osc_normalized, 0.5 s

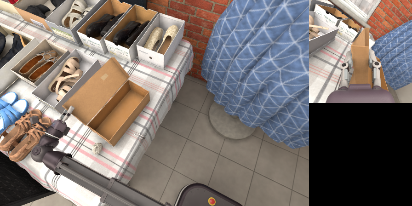R 203 857 200, 99 10 5, 5 -79 61, 28. Camera 100 374 883, 38 23 -90, 46 -89 -3

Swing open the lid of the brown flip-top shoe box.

[0.008, 0.132, -0.147, -0.424, 0.163, -0.086, 0.27]
